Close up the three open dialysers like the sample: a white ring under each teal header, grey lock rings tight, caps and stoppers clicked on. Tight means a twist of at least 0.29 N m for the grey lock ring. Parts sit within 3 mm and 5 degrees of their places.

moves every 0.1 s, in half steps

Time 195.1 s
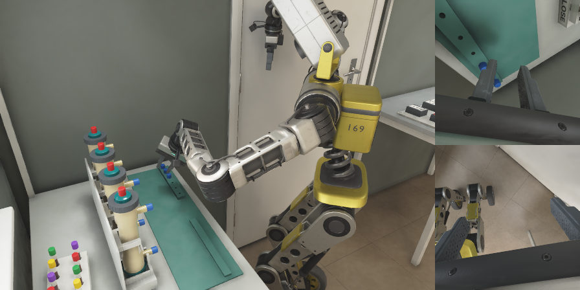C528 R556590591500600507520493598110e623551610 L453661501456584532411454499029e502617416

L507510576580452454500e518542505
L506526562565462457500
L504538547550472466500
L502542529529484479500
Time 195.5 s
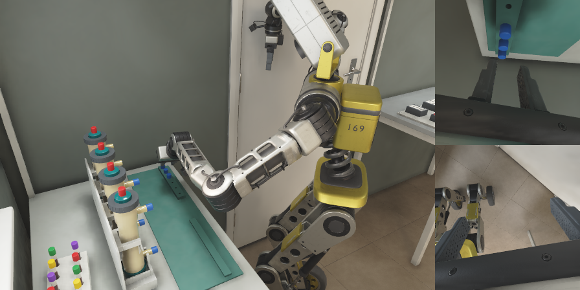C528 R556590591500600507520493598110e623551610 L454666515466573559410493458029e506626418

L501538513512494490500
L499522503505498497500
hold
hold
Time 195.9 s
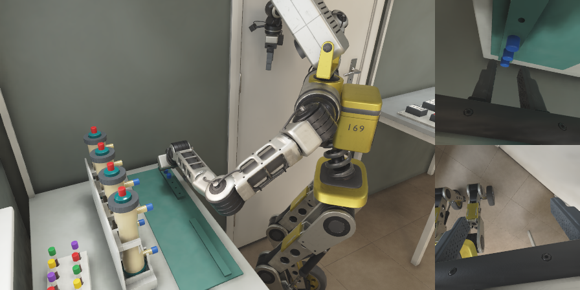C528 R556590591500600507520493598110e623551610 L454672517468571563411500454029e508630419

hold
L500510500
L500520500
L500530500
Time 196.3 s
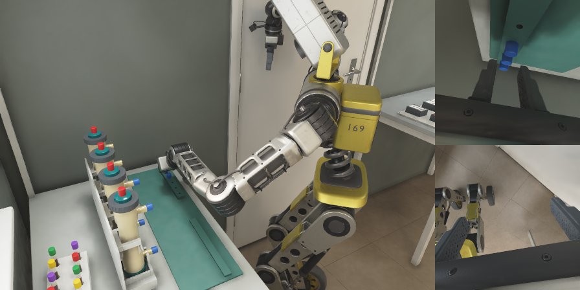C528 R556590591500600507520493598110e623551610 L454674517468571563411500455029e508630420

L500534500500498500500
L500530500
L500520500
L500510500
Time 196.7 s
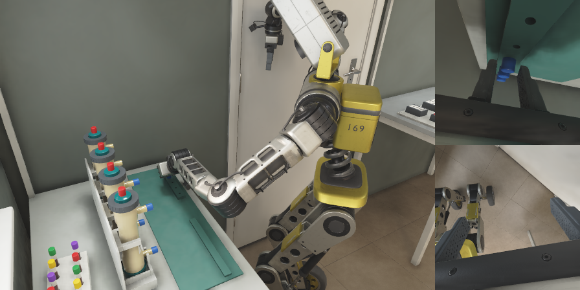C528 R556590591500600507520493598110e623551610 L454680517467571563411500454029e509632421

L500504500500500500471
hold
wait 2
L500498500
L500484500
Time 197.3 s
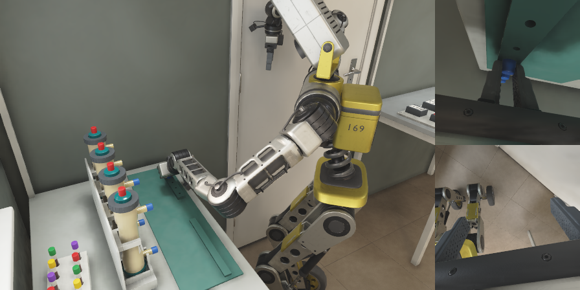C528 R556590591500600507520493598110e623551610 L454680517467571563411500454016e509633421

L499464498497502502500
L497444488489506509500
L494432475478512518500
L486424452455526530500
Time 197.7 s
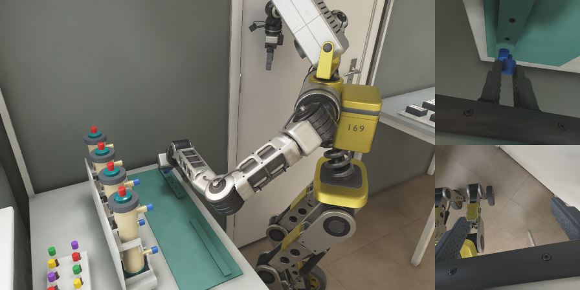C528 R556590591500600507520493598110e623551610 L453669514465573558410490458016e507628418

L481420432435538543500
L477416418421546547500
L478414412413550543500
L477412411411552535500
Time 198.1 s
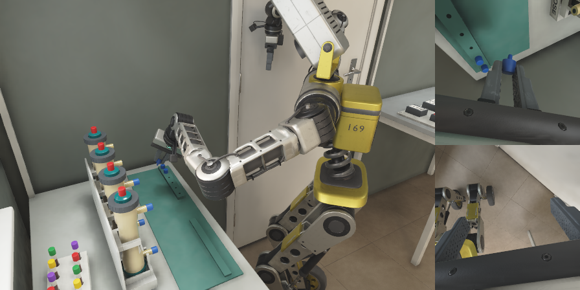C528 R556590591500600507520493598110e623551610 L449651498453584528413450504016e501612415

L475410412409552529500
L475412412406554524500
L476414409405552517500
L474426410409546510500
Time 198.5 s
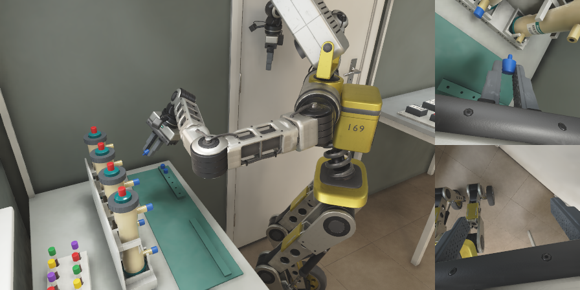C528 R556590591500600507520493598110e623551610 L444633479442581492437461567016e498596415

L474442417419538503500
L478466436439526501500
L484486456461516498500
L491496478480508498500
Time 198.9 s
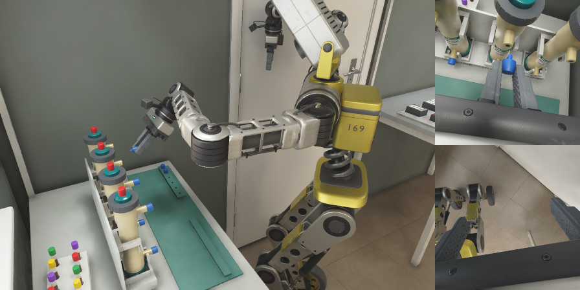C528 R556590591500600507520493598110e623551610 L440624465437571469454497589016e498589414

hold
L500500500
hold
L500502500
L498514501
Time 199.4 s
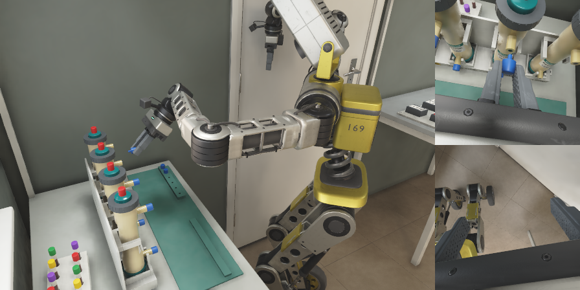C528 R556590591500600507520493598110e623551610 L439624464437571468455500589016e498589414

L494528501
L490538499
L486538497
L480524491
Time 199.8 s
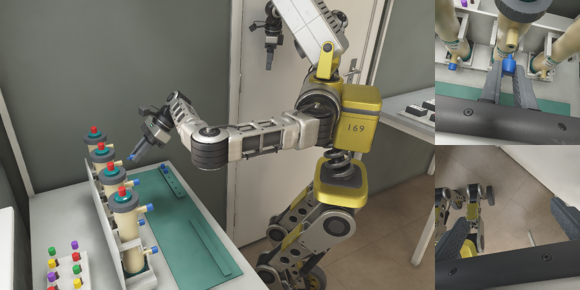C528 R556590591500600507520493598110e623551610 L437631464437571468455500589016e498592414

L474510488
L470502486
L473500486
L475498487
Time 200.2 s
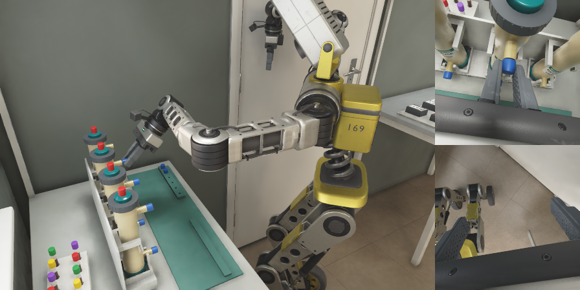C528 R556590591500600507520493598110e623551610 L432632461437571468455500589016e498592414

L475498487
L475500487
hold
hold
hold
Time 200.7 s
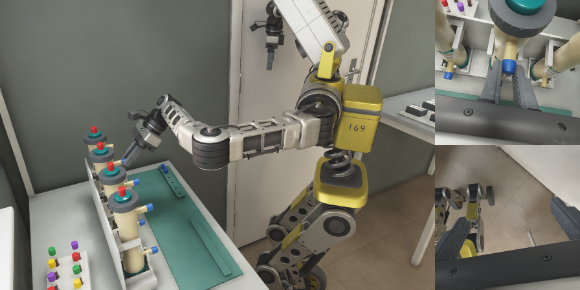C528 R556590592500600507520493598110e623551610 L432632461438572468455501589016e498592414

hold
L482500490
L489500493
L495500496
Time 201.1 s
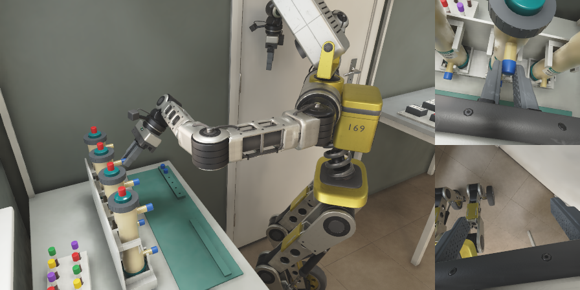C528 R556590591500600507520493598110e623551610 L431632461438572468455501589016e498592414

L499500498500500504513
hold
hold
hold
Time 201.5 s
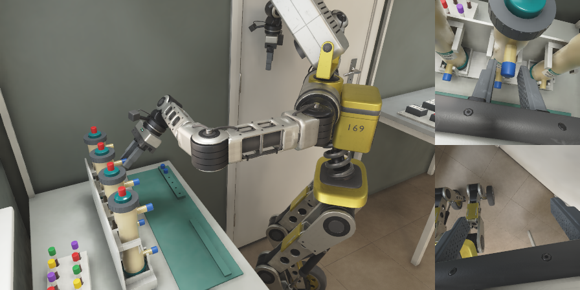C528 R556590591500600507520493598110e623551610 L431632461437571468454500589029e498592414

L504498502
L517492508
L532486518
L556484533
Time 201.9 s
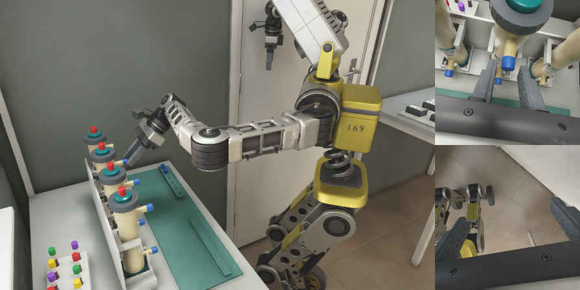C528 R556590591500600507520493598110e623551610 L435631462437570468455499589029e498592414

L573490549506496499500
L571506564526488500500
L556526578552476500500
L531544591576464497500
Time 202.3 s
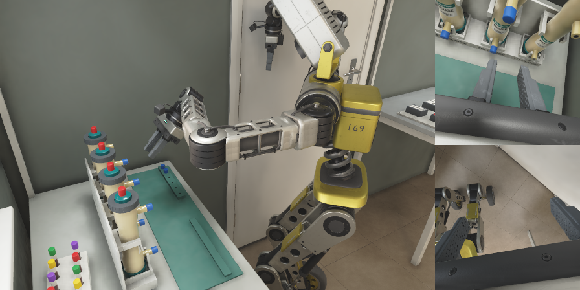C528 R556590591500600507520493598110e623551610 L449632476439575477447482583029e497594418

L512552599592454492500
L502554600596448484500
L499552600597446477500
L498552598595444471500
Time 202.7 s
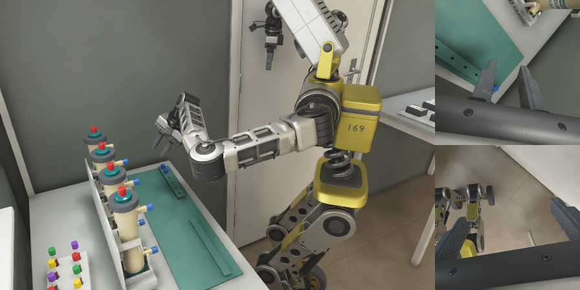C528 R556590591500600507520493598110e623551610 L450643497449585512421448532029e497606421

L498554598594444465500e515564512
L498562598589446458500
L496572592583450452500
L497582575568462457500
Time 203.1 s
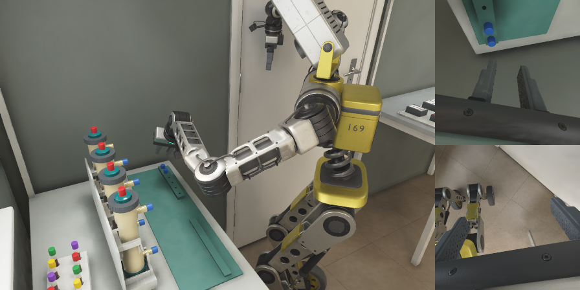C528 R556590591500600507520493598110e623551610 L450656517462579549408475469029e501621425

L496584554550472466500
L499570532528484480500
L499548513512494493500
L498524501
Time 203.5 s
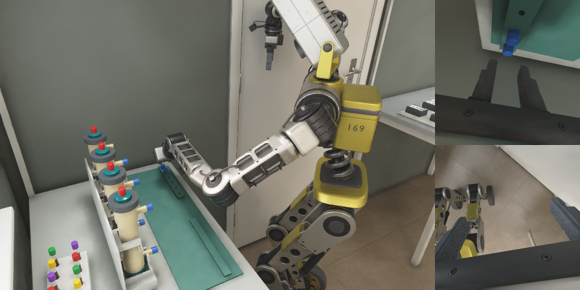C528 R556590591500600507520493598110e623551610 L450670525467571562411500454029e505631429

hold
L500502500
L500502500500500500500
hold
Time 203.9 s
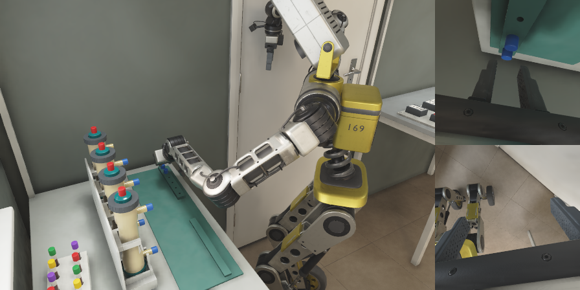C528 R556590591500600507520493598110e623551610 L450671525467571563411500454029e506632429

L500510500
L502520499
L503530501
L500534500
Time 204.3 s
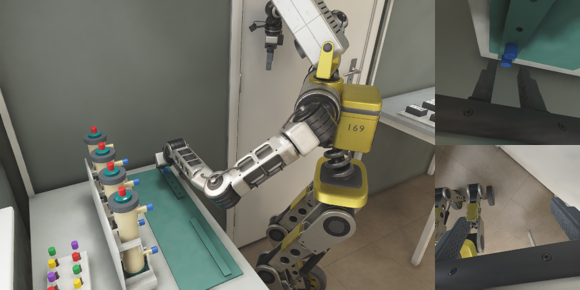C528 R556590591500600507520493598110e623551610 L450675525467571563411500454029e507633430

L500528500
L500520500
L500510500
L500504500500500500471
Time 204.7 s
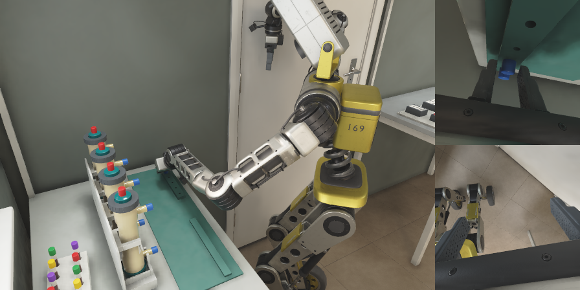C528 R556590591500600507520493598110e623551610 L450680525467571563411500454029e507635431

hold
hold
hold
L500496500
L500482500
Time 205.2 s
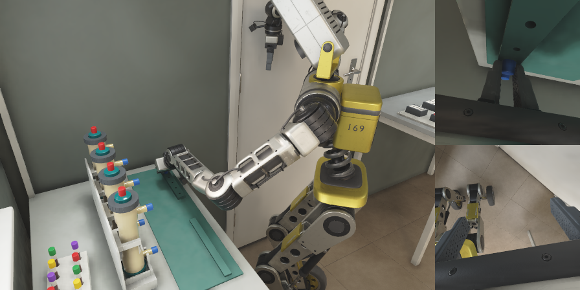C528 R556590591500600507520493598110e623551610 L450680525467571563411500454016e507635431

L499464498498502501500
L496456493491506508500
L489456486481510514500
L479468473463520528500
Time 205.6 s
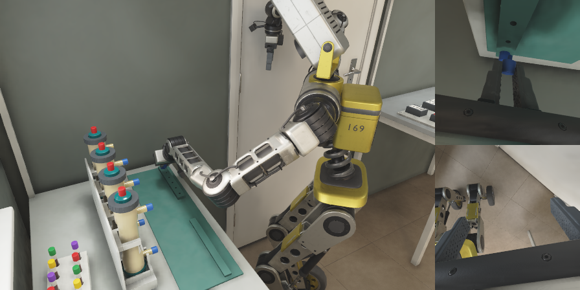C528 R556590591500600507520493598110e623551610 L449671524466573559410492458016e505631429

L471478461445532540500
L464484450426544544500
L459484443416550543500
L456482441411552539500
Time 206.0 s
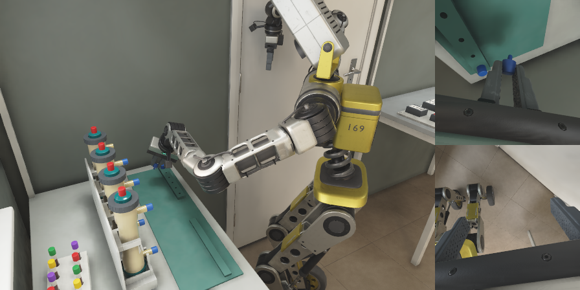C528 R556590591500600507520493598110e623551610 L441667514455584531412453500016e498620432

L457482439408554534500
L456480438406554526500
L454480439405552517500
L456480441409548510500
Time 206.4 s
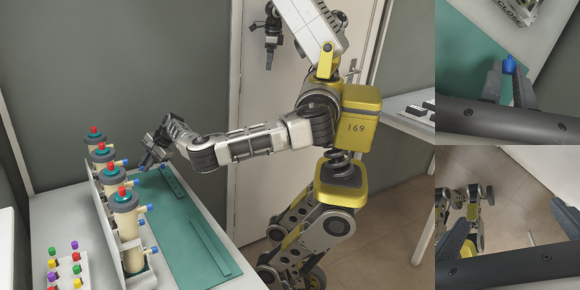C528 R556590591500600507520493598110e623551610 L432663500443582493435460565016e494608440

L459484446416540505500
L466490457437530502500
L475496471458518498500
L487498482478508499500
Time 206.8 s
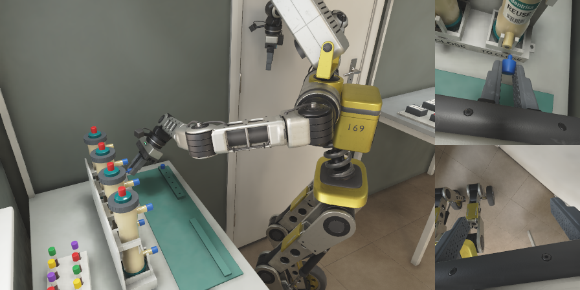C528 R556590591500600507520493598110e623551610 L424661491437572469453497588016e492604446

L497500495493504500500
hold
hold
L500516500
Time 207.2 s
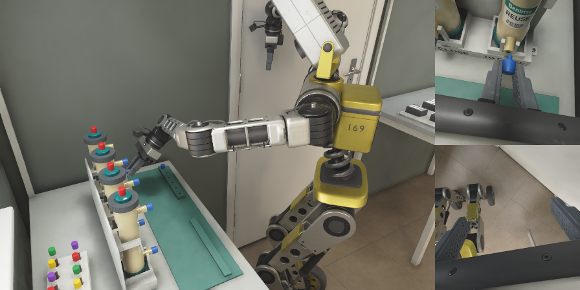C528 R556590591500600507520493598110e623551610 L424661490437571468455500589016e492604447

L499530498
L496538498
L491536496
L480524491
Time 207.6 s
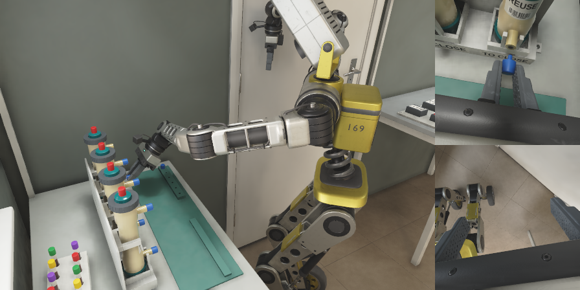C528 R556590591500600507520493598110e623551610 L423667490437571468455500589016e493607448

L473510486
L472500485
L474500485
L475500487
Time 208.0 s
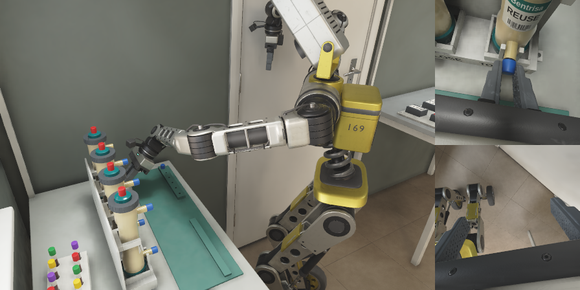C528 R556590591500600507520493598110e623551610 L418669487437571468455500589016e493608449

L474498485
L473498486
hold
L474498485
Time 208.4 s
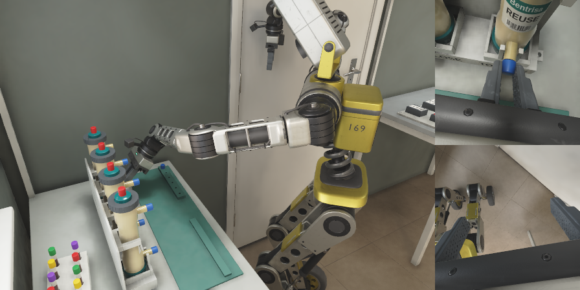C528 R556590591500600507520493598110e623551610 L418669487439572468454501589016e494608450

hold
hold
L481498488
L486498492
L492498495
